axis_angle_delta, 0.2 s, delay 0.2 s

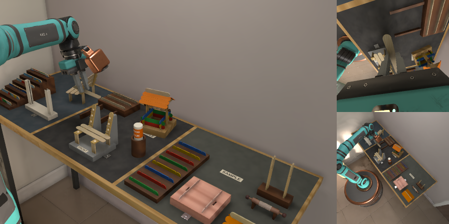R 494 218 177, 10 -25 -96, 99 12 7, 17. Camera -119 -835 735, 63 61 -48, 71 -70 4

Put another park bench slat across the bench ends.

position: -6.9 -8.2 -0.9; rotation: 0.08 -1.00 0.01 6.3; gripper: 0.0
